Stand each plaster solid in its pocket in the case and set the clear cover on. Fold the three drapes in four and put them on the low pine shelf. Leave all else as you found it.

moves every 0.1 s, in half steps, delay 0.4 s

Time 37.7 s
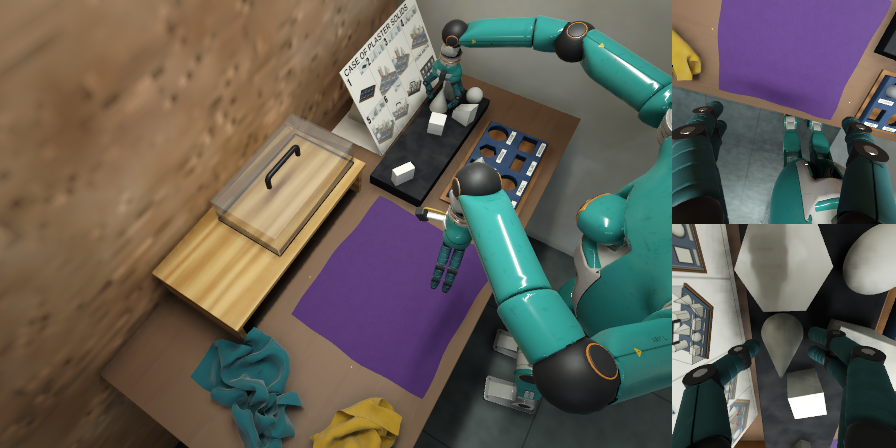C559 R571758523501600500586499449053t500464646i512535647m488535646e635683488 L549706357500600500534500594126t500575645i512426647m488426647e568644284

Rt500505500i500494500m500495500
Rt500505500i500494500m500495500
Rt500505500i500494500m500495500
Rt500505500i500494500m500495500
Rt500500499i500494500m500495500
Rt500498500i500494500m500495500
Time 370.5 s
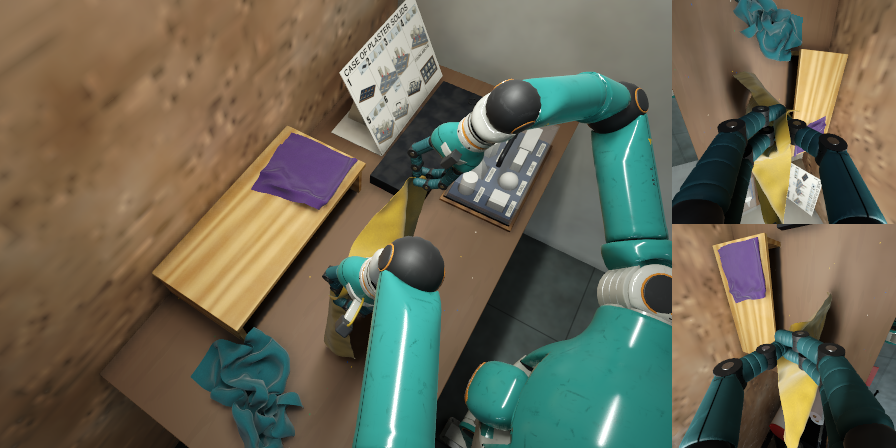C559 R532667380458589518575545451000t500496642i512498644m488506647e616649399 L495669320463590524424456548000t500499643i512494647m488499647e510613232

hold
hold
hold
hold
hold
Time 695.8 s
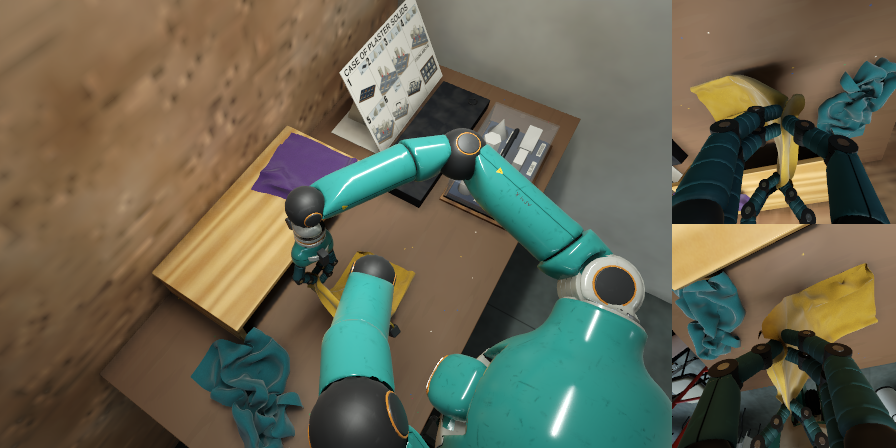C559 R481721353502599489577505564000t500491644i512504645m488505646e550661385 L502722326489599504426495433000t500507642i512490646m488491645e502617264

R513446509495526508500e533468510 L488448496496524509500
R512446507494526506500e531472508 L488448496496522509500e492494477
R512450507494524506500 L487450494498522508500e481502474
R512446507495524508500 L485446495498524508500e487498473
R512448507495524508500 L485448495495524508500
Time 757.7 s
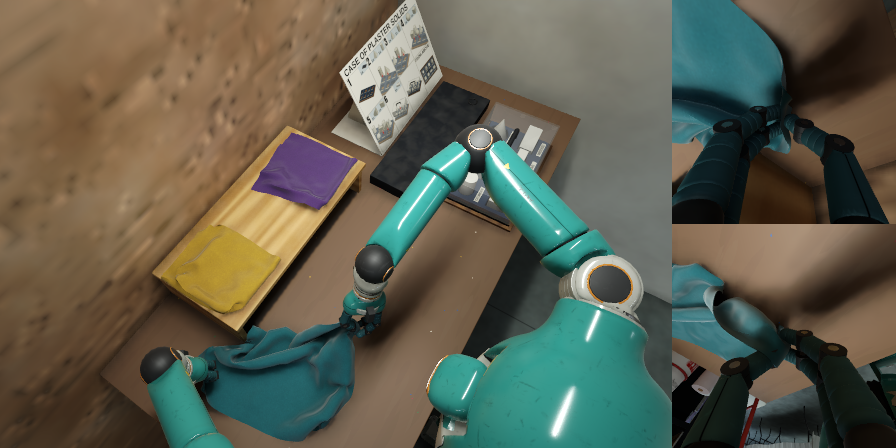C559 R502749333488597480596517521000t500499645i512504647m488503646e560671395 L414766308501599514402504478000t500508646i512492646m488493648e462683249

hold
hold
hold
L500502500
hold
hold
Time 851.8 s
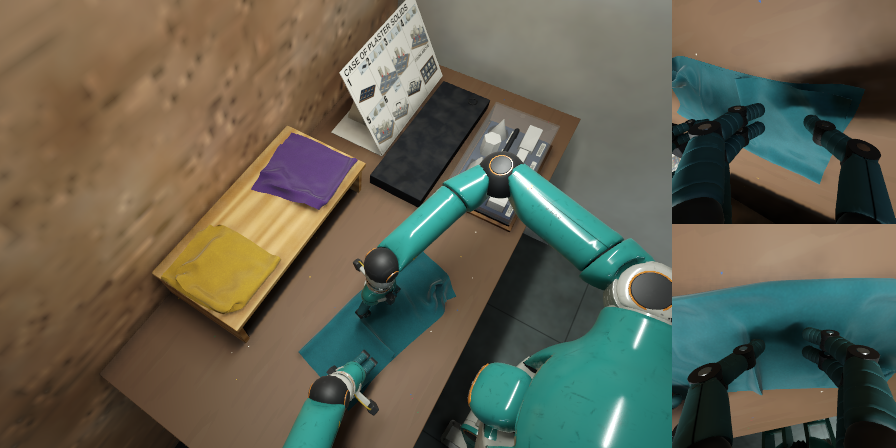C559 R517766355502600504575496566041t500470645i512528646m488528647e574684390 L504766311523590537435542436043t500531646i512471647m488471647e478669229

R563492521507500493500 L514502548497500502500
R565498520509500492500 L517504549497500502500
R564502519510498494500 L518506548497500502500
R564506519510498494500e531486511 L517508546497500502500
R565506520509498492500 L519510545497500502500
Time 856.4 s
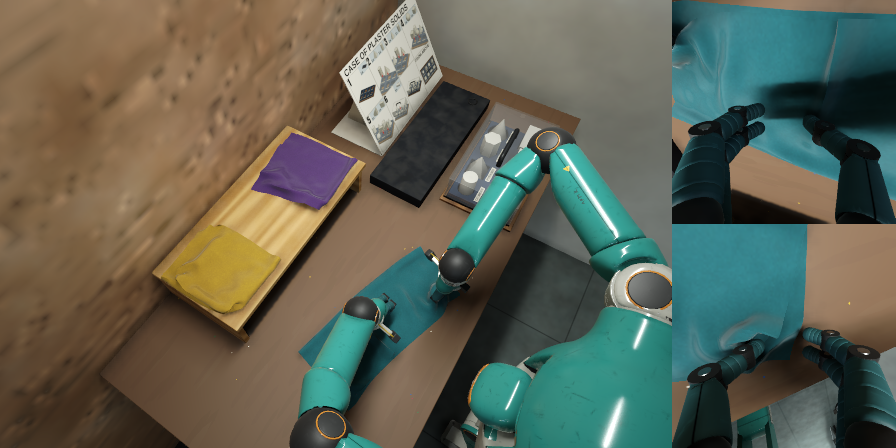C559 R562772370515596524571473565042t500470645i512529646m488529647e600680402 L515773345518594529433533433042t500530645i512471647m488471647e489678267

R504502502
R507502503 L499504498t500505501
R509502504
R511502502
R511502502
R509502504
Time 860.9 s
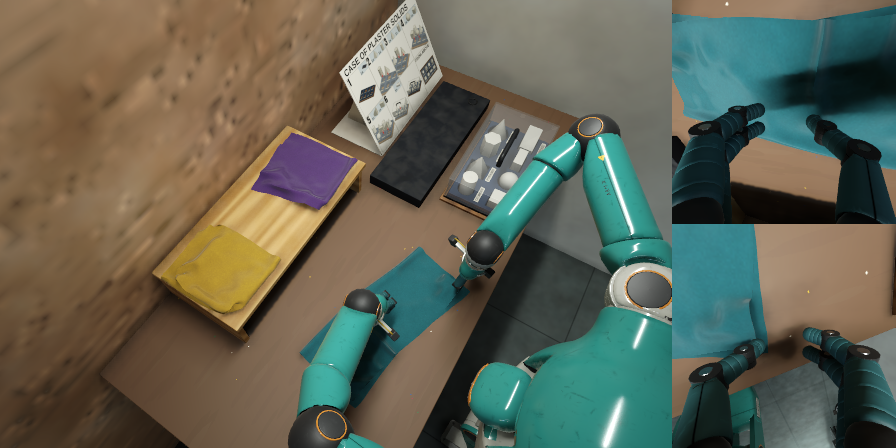C559 R575766376511597521572478566041t500470646i512529646m488529647e619674405 L514766344515596525426527439045t500533646i512471647m488471647e490673266

R472480501495494508500 L479474485495528518500
R472480504496496509500 L479474485495528518500
R473480503496496509500 L477474486495528518500
R472480501495496508500 L477474486495528518500
R472480501497496507500 L477474486495528518500
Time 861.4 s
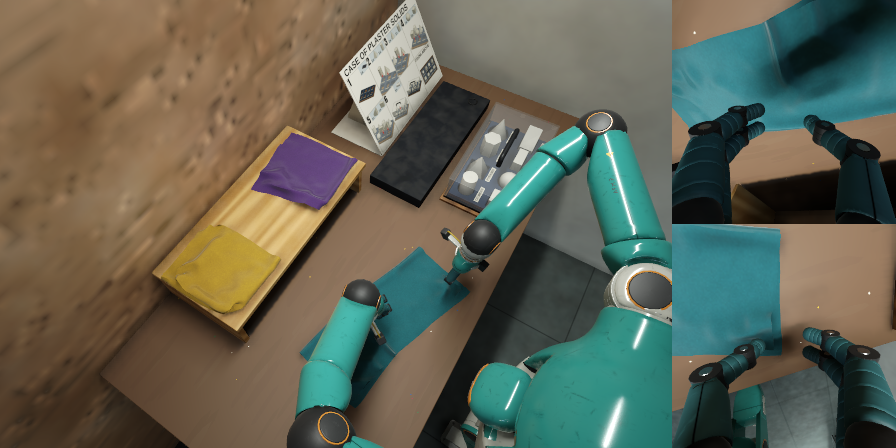C559 R567760376504598517570485570041t500470646i512529646m488529647e620671404 L508758341505598518408511462043t500531646i512471647m488471647e490666265

R472482501498496508500 L477474486496528517500
R473482503496496509500 L479476485496528517500
R475480502495496508500 L477474486495528518500
R474480500495494508500 L477474486495528518500
R471482502496494509500 L475476487495528518500
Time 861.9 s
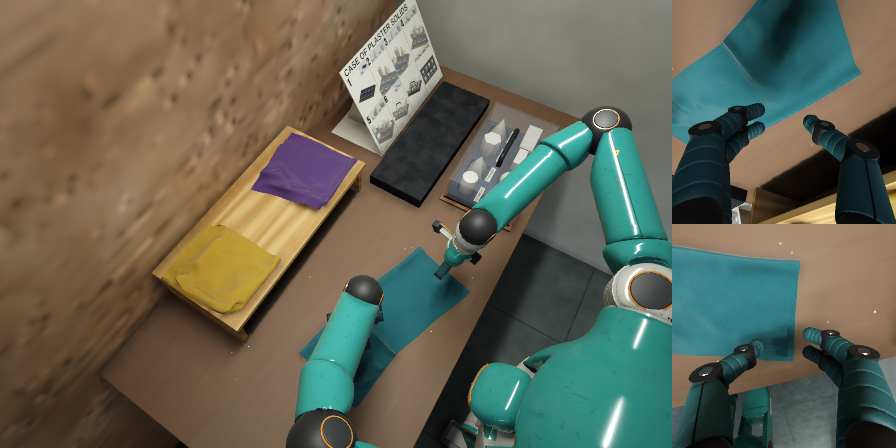C559 R559754376495599514568493573041t500470646i512529646m488529647e621668404 L501750337492599514401494488042t500530646i512471647m488471647e491659263

R465482501501496509500e490488499 L474478488494528516500
R461480499504498510500 L473480491495528518500
R456478497505498511500 L472480494495528518500
R452478500508498512500 L471482495492528517500
R451480498509496511500 L470484498492528517500
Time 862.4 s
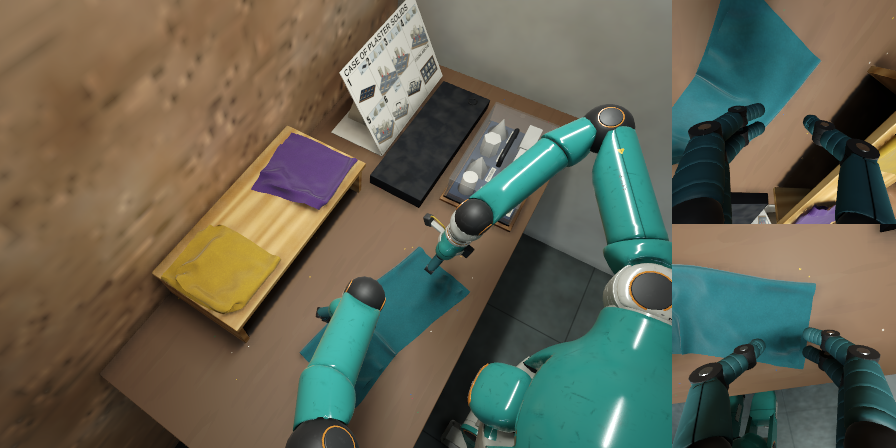C559 R551749377487599510565501576041t500470646i512529646m488529647e621667404 L494743333480597513404478515042t500530646i512471647m488471647e491652260

R448480497508496512500 L468484499493528519500
R448478497509498513500 L467484497495528518500
R450478496509498513500 L469484496494528516500e504484491
R448480497509498511500 L469484496492528517500
R448480497509498511500 L468484499493528519500
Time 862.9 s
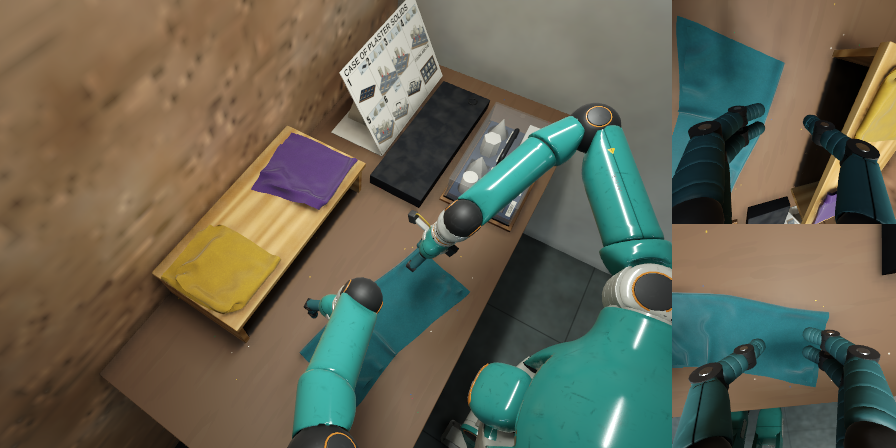C559 R538743376476596516562502578041t500470646i512529646m488529647e614665403 L485738331468594514416465542042t500530646i512471647m488471647e492648258

R448480497509496513500 L467486497495528518500
R448478497509496513500 L469484496494528516500
R450478496510498512500e467492490 L469482496494528516500
R450480496509498511500 L469484496495528518500
R448480497508498512500 L467484497493526519500
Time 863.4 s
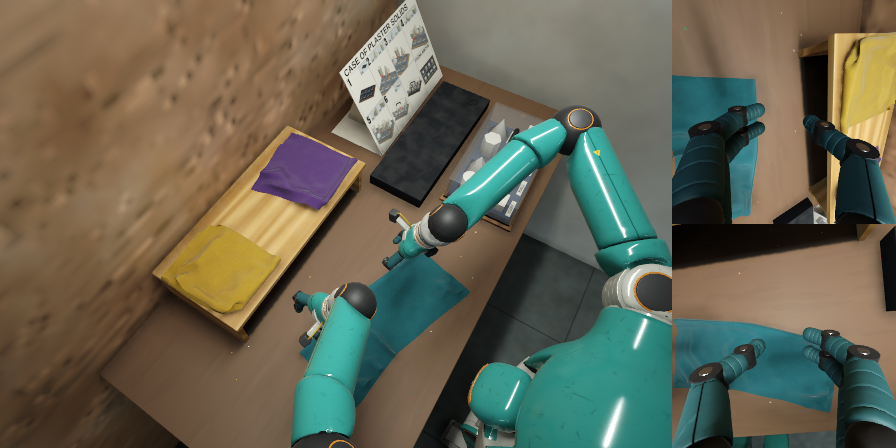C559 R523737376465591524560502580041t500470646i512529646m488529647e605665402 L476734331457588519438456565042t500530646i512471647m488471647e492645255

R448480497508498512500 L467486497492526517500
R450480499509496513500 L468484499494528516500
R450480499509496513500 L467486497495528518500
R450484499508496512500 L467490500493528519500e499492487
R451486501508496512500 L466492503493528519500
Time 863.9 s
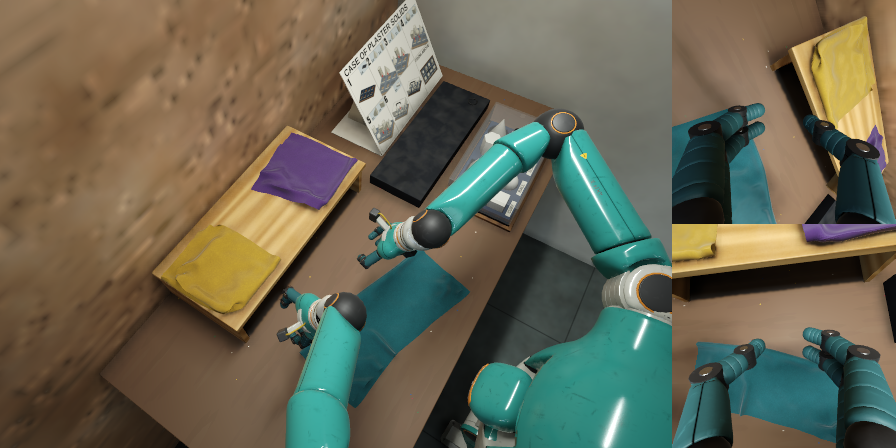C559 R509731375455584530558502581041t500470646i512529646m488529647e596665399 L467729330449582526465453581042t500530646i512471647m488471647e492642251

R451492505506494510500 L465494505492526517500
R451492505505492508500e479500490 L465494508490526518500
R454498506505490508500 L466500510491526520500
R453498508505490508500 L464502511491526520500
R453502508504490507500 L463502509489526519500
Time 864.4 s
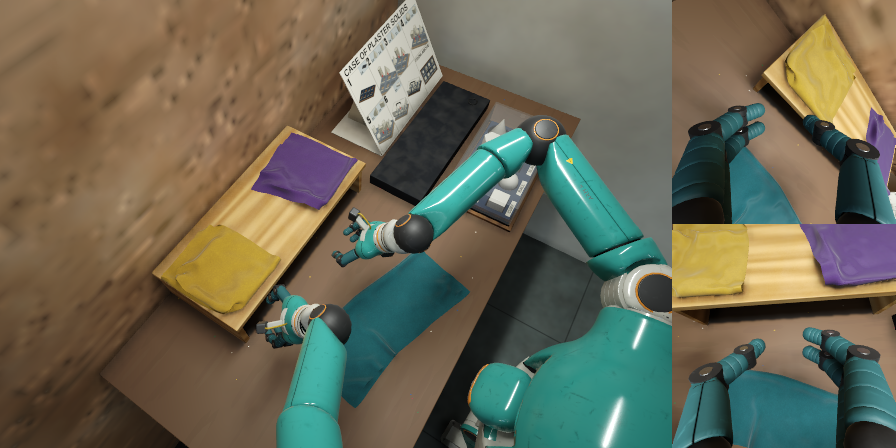C559 R495726376445576534555502584041t500470646i512529646m488529647e588666396 L458726330445576535496456590042t500530646i512471647m488471647e491641246

R450498508504490510500 L464500511491526520500
R452498507504490510500 L464502511491526520500
R453500508505490508500 L463504512490524518500
R453500508505490508500 L464502511490526518500
R453500508503492508500 L463502509491526520500e487522491
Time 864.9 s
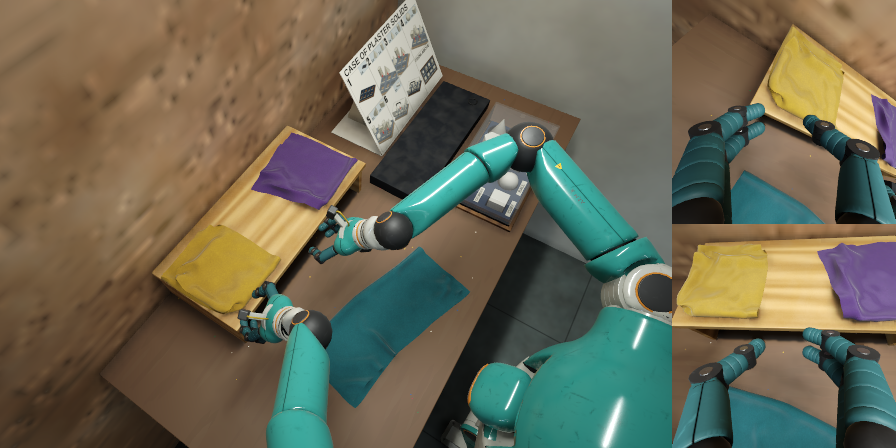C559 R481725378437570532547502588041t500470646i512529646m488529647e582668394 L448725333441569543526467591042t500530646i512471647m488471647e490643246

R452498507504492510500 L463500509491526520500e488522493
R452500507505490508500 L463502512491526520500e492518498
R454500510504490507500 L464502511491526520500e489522498
R454502510504492507500 L466504510490524518500e487528494
R462498508503494508500 L470498509492520514500e491522494
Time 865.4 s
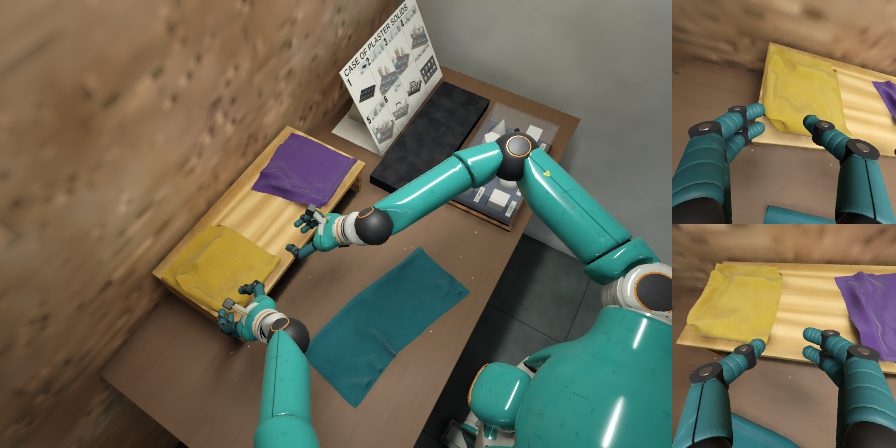C559 R467725380429564529539502592041t500470646i512529646m488529647e577672391 L438726337441562551553482583042t500530646i512471647m488471647e488647246

R473500503502494506500 L480500506495514510500e493516497
R487500501502496503500 L490502504499508506500
R497500502
hold
hold
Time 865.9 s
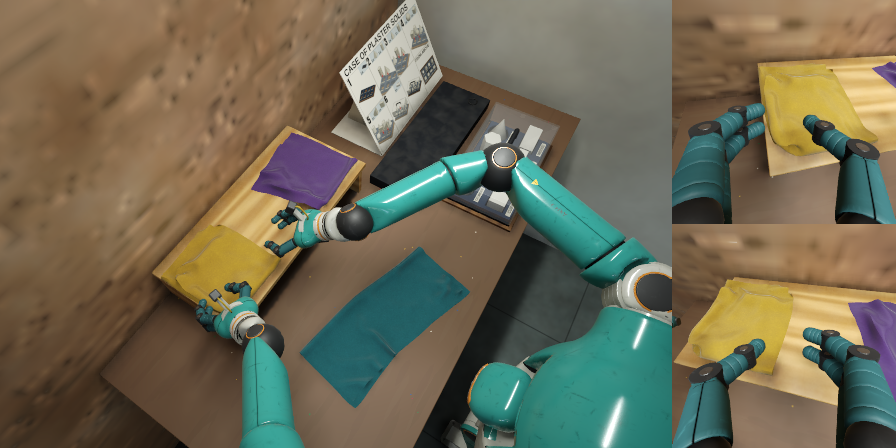C559 R456724382423558525531500595041t500470646i512529646m488529647e571675387 L429726339444558559572498570042t500530646i512471647m488471647e485653245

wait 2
B500499500
B501496500
B502492500
B503487500
B505483500
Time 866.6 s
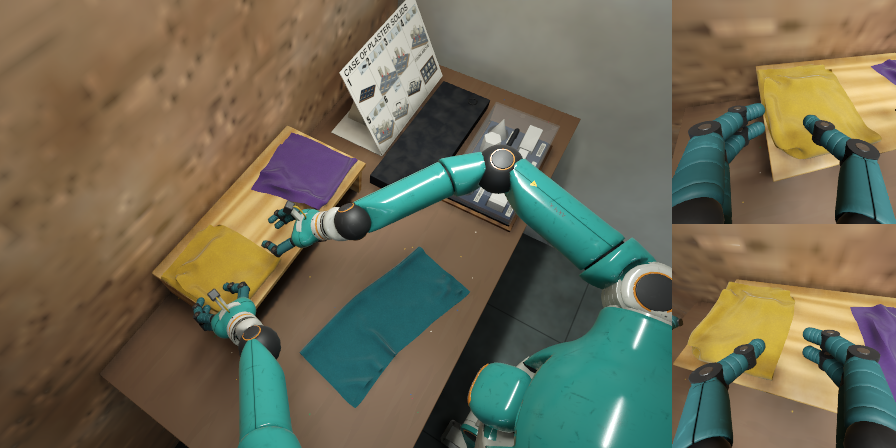C559 R454724383422557525530500595041t500470646i512529646m488529647e570676387 L428726340444557560573500568042t500530646i512471647m488471647e484654244

L501500502 B506479500
B506476500
B507473500
B508470500
B508467500
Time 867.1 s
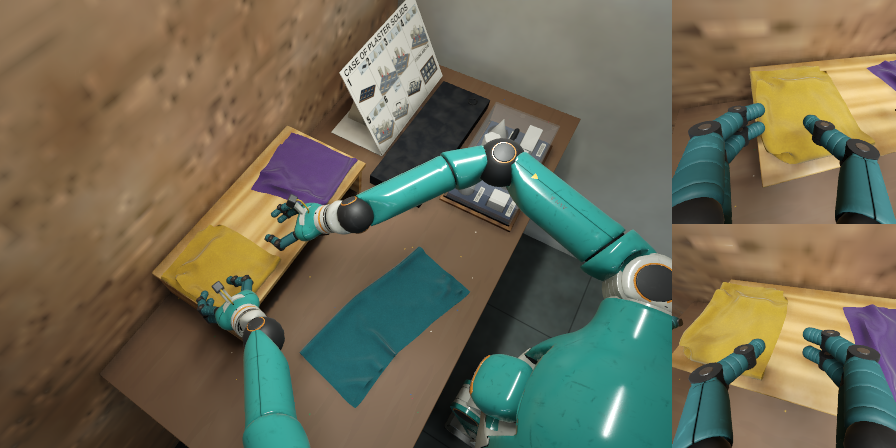C559 R456724388422557525530500595041t500470646i512529646m488529647e572676392 L430726345444557560573500568042t500530646i512471647m488471647e486654250

B508465499
B509464499
B510463500
B510463500
B509463500
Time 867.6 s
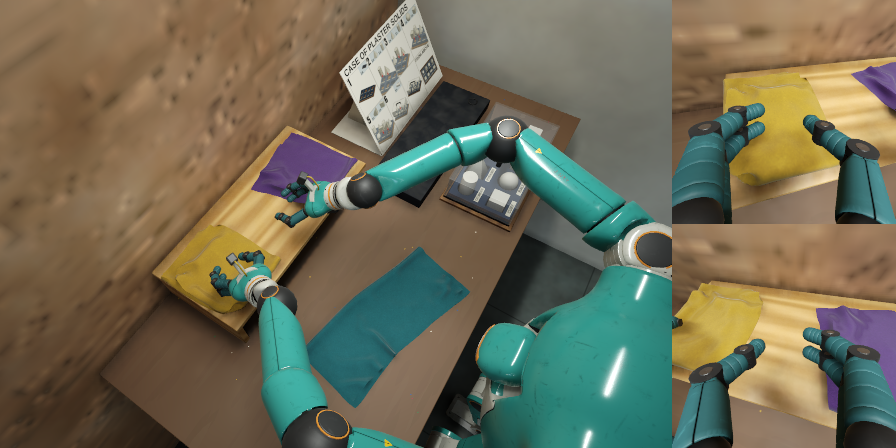C559 R461724403422557525530500595041t500470646i512529646m488529647e577676407 L435726360444557560573500568042t500530646i512471647m488471647e491654265

B509464500
B509465500
B509467500
B508469500
B507471500
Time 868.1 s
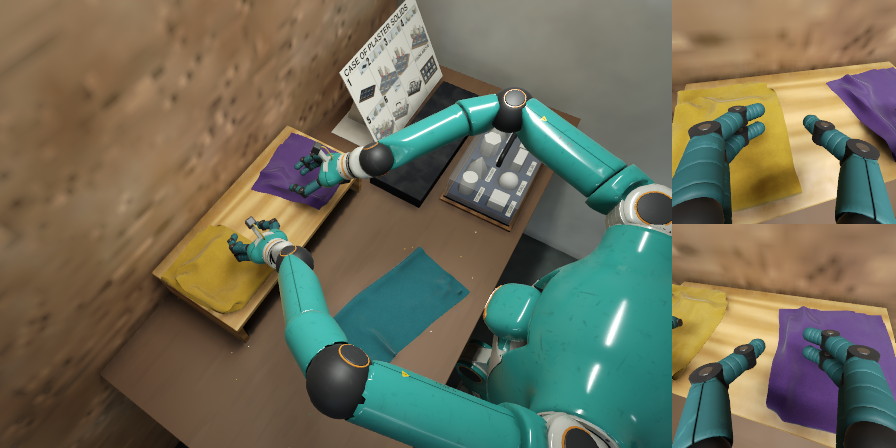C559 R468724424422558525530500595041t500470646i512529646m488529647e584676427 L441726381444557560573500568042t500530646i512471647m488471647e497654285

B507474500
B506478500
B505482499
B503485499
B502490500
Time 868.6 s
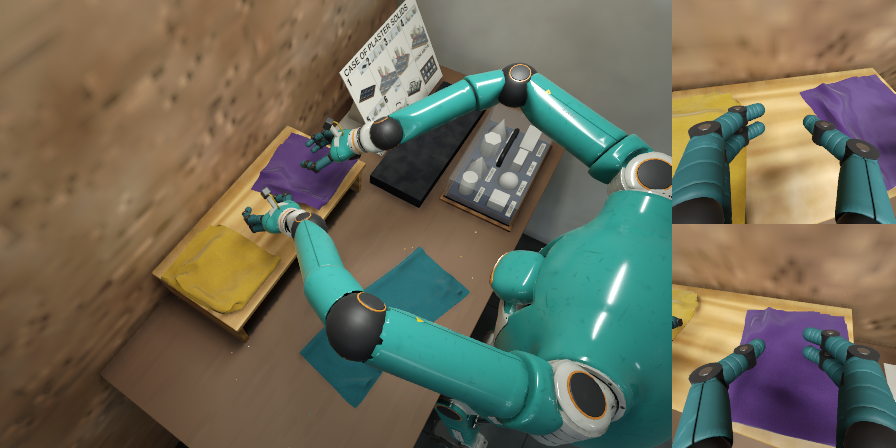C559 R474724441422558525530500595041t500470646i512529646m488529647e590676445 L447726399444557560573500568042t500530646i512471647m488471647e503654303

B502494501
hold
hold
hold
hold
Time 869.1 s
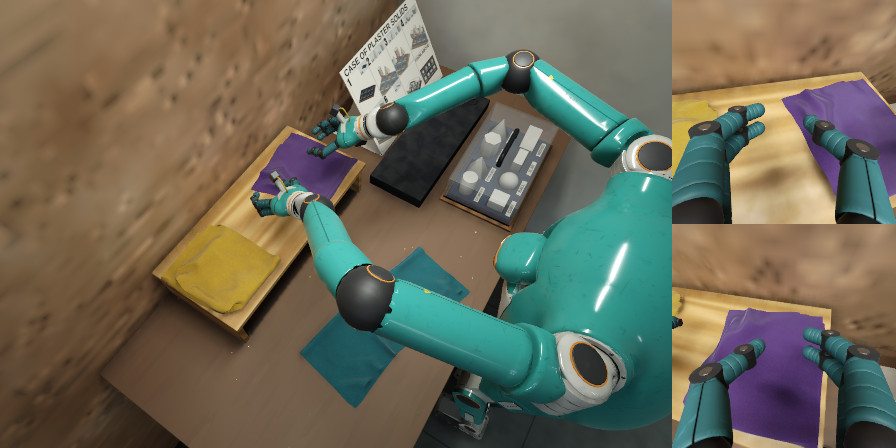C559 R477724451422557525530500595041t500470646i512529646m488529647e593676454 L451726408444557560573500568042t500530646i512471647m488471647e506654312

hold
hold
hold
hold
hold
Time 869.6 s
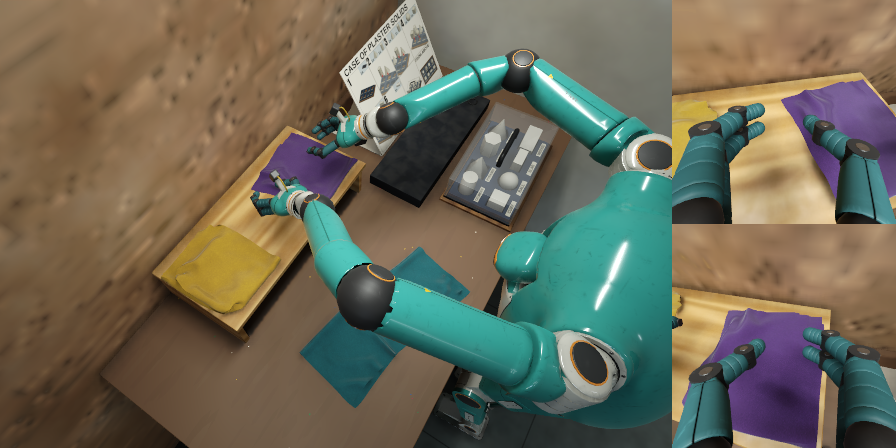C559 R477724451422557525530500595041t500470646i512529646m488529647e593676455 L450726408444557560573500568042t500530646i512471647m488471647e506654313

Lt500503501i500496501m500497501
Lt500515503i500484503m500484503
Lt500528503i500468502m500468502
Lt500539499i500466500m500466500
Lt500528498i500470497m500470497
hold
Lt500509498
Lt500505498
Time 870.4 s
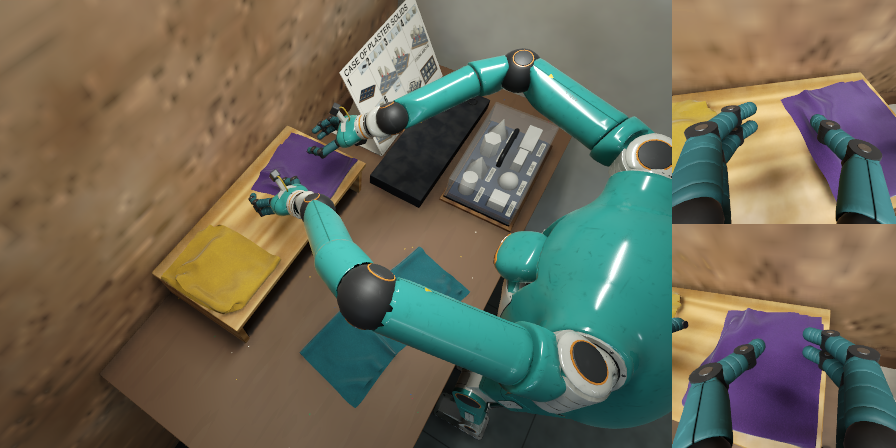C559 R477724451422557525530500595041t500470646i512529646m488529647e593676455 L450726408444557560573500568071t500544649i512456650m488456650e506654313

Lt500500498i500501499m500501499
R498502501 L498502501t500489499i500510499m500510499
R496502505 L494502506t500488500i500511500m500511500
R493504507499500498500 L492506510499498498500t500489500i500511500m500511500
R490506511 L489508512498496497500t500492500i500511500m500511500
